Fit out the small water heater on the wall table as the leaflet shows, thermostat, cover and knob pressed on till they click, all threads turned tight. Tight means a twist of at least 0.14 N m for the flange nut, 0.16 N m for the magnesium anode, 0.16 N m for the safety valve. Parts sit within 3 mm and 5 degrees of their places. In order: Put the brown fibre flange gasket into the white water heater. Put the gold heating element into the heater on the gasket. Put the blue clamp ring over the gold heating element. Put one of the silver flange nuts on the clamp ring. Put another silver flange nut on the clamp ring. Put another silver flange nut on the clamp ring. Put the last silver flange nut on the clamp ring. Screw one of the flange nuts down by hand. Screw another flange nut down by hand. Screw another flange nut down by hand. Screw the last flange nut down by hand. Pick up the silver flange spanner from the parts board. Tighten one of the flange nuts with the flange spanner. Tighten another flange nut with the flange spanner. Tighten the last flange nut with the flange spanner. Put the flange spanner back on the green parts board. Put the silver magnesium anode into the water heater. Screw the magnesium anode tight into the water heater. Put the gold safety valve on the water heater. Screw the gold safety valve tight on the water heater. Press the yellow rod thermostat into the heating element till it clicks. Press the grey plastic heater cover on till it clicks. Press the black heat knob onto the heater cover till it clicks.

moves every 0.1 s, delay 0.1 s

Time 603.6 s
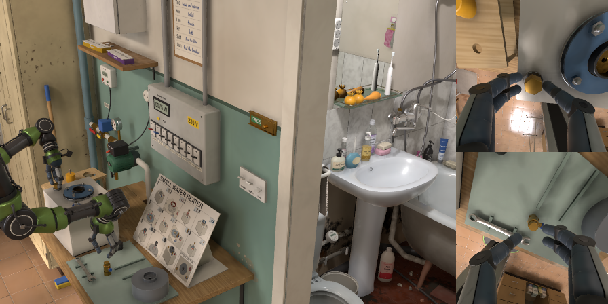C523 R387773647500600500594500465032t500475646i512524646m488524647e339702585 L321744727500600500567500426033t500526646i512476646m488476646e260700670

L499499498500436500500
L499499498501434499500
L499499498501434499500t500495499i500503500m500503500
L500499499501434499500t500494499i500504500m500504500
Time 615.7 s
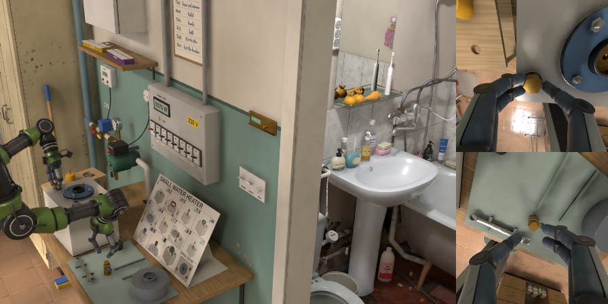C523 R387773647500600500594500465032t500475646i512524646m488524647e339702585 L321744726500600500563500422025t500524645i512482646m488482645e260700670

L499499499500444500500i500498500m500498500
L498499498500437499500t500499500i500497500m500496500
L499499498500434499500t500499500i500496500m500496501
L499499498501434499500t500497500i500503500m500502501
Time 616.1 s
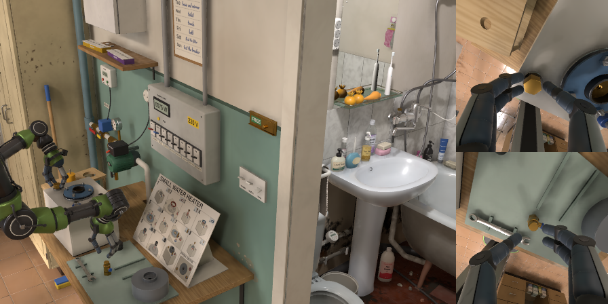C523 R387773647500600500594500465032t500475646i512524646m488524647e339702585 L321744726499600500594501465030t500526645i512478646m488479645e255702663

L500499498501434499500t500497501i500504501m500503501
L501499499501437499500t500497501
L501499499501456499500t500500501i500499500m500499500
L500499500501480499500t500496498i500501499m500502499
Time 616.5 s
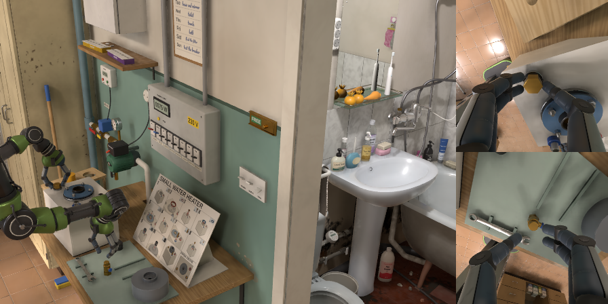C523 R387773646500600500594500465032t500475646i512524646m488524647e339702585 L321744726499600499593501536027t500525646i512480647m488480646e250703655

L499499499501513499500t500492497i500504498m500505498
L499500499501540500500t500486495i500511497m500511497
L499500499500557500500t500487496
L499499499500565500500i500507498
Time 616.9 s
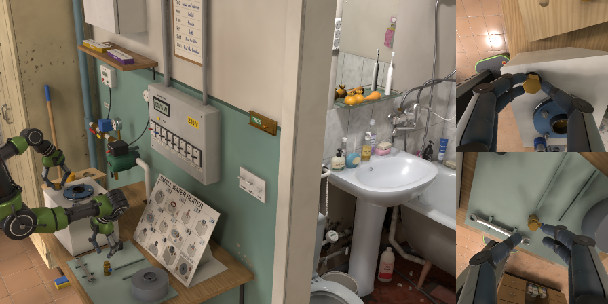C523 R387773647500600500594500465032t500475646i512524646m488524647e339702585 L321744726500600500592500539021t500522645i512483645m488483645e250704654

L499499499500568499500
L499499499499569499500
L499499500499570499500
L499499500499566499500t500491497i500504499m500506498
